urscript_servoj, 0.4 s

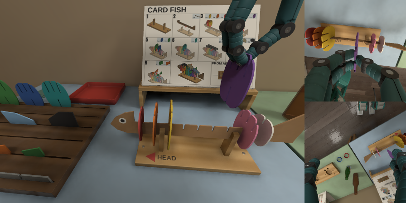R joints -18 147 61 98 -36 97 139, 316 -196 485, 0 0 -100, 0 100 0, 126, tips 0 -75 146, 12 74 147, -12 74 147. L joints 96 34 -68 87 -85 100 12, 452 29 241, -4 6 -100, 49 -87 -7, 0, tips 0 8 145, 12 -7 146, -12 -7 147. Torso joints 487. Base. Head 32 32. Camera 184 47 283, 72 44 -53, 52 -85 0
servoj([-0.3062, 2.5578, 1.0632, 1.7034, -0.6366, 1.6943, 2.4201]) # right
rq_move(0) # right
set_thumb([0.000, -0.075, 0.146]) # right
set_index([0.012, 0.074, 0.147]) # right
set_middle([-0.012, 0.074, 0.147]) # right
servoj([1.6749, 0.5998, -1.1822, 1.5110, -1.4900, 1.7375, 0.2097]) # left
rq_move(255) # left
set_thumb([0.000, 0.008, 0.145]) # left
set_index([0.012, -0.007, 0.146]) # left
set_middle([-0.012, -0.007, 0.147]) # left
set_torso([0.487])
set_base([0.000, 0.000, 0.0000])
set_head([0.5524, 0.5596])

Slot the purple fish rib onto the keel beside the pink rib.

servoj([-0.3060, 2.5562, 1.0631, 1.7041, -0.6365, 1.6941, 2.4199]) # right
servoj([1.6279, 0.5186, -1.2288, 1.4552, -1.5632, 1.6636, 0.1239]) # left
set_thumb([0.000, -0.007, 0.138]) # left
set_index([0.012, 0.003, 0.142]) # left
set_middle([-0.012, 0.006, 0.141]) # left
set_base([0.000, 0.000, 0.0001])
set_head([0.5502, 0.5584])
